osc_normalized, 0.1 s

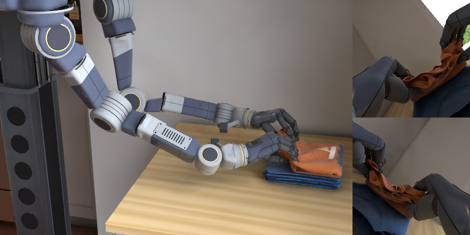R 651 31 80, 73 37 -57, 51 26 82, 6, tips 16 41 123, 20 62 125, 4 61 125, -13 57 122, -28 58 109. L 655 153 84, 78 -23 -58, -55 17 -82, 3, tips 15 -33 125, 22 -51 126, 6 -51 127, -13 -47 122, -27 -49 109. Base. Camera 700 -1314 707, -25 90 -36, 97 26 -1

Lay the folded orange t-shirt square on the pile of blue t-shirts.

[-0.012, -0.001, -0.030, 0.000, 0.000, -0.011, 1.00, 0.000, 0.000, 0.000, 0.000, 0.000, 0.000, 0.000, 0.000, 0.000, 0.000, 0.000, 0.000, 0.000, 0.000, 0.000, -0.006, 0.003, -0.030, -0.001, 0.000, -0.014, 1.00, 0.000, 0.000, 0.000, 0.000, 0.000, 0.000, 0.000, 0.000, 0.000, 0.000, 0.000, 0.000, 0.000, 0.000, 0.000, 0.000, 0.000, 0.000]
